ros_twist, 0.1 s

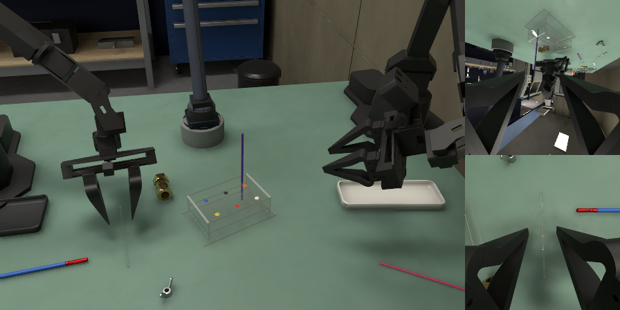R 270 -195 48, 46 1 -89, 6 -100 2, 37. L 349 143 159, -52 -74 -43, 83 -56 -4, 46. Camera 831 -137 552, -79 20 -58, 25 97 -1

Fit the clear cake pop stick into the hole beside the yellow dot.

right_twist: {linear: {x: 0.048, y: 0.002, z: -0.023}, angular: {x: -0.06, y: -0.06, z: -0.01}}
right_gripper: {position: 0.037}
left_twist: {linear: {x: 0.000, y: 0.000, z: 0.000}, angular: {x: 0.00, y: 0.00, z: 0.00}}
left_gripper: {position: 0.046}
